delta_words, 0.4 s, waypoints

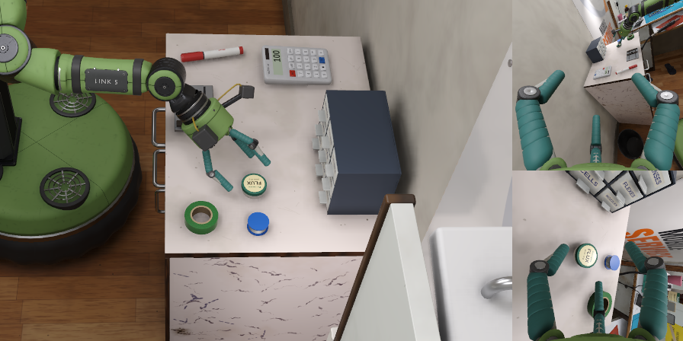R 91 1268 953, 69 64 -34, 57 -77 -29, 90. L -51 1037 1653, 39 18 -90, -92 4 -39, 102. Camera 1326, 7 80 60, 100 -8 0

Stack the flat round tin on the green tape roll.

R right 19 down 24 near 10 L right 1
